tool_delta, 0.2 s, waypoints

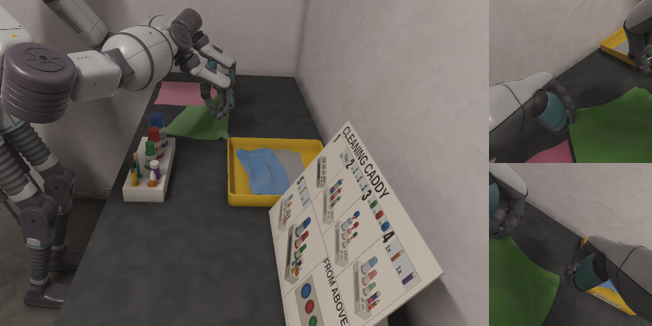R -60 510 1093, 5 100 1, 100 -5 2, 0, tips 21 51 153, 31 66 155, 6 67 154. L -53 513 1290, 4 100 1, -100 4 -4, 0, tips 25 -50 150, 30 -69 152, 5 -55 151. Base. Camera 611, 3 54 84, 100 -6 0

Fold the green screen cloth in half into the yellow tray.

R502499508501500501525t500480501i501517502m500519501 L500500500t500481492i499513495m501504497 B500500500
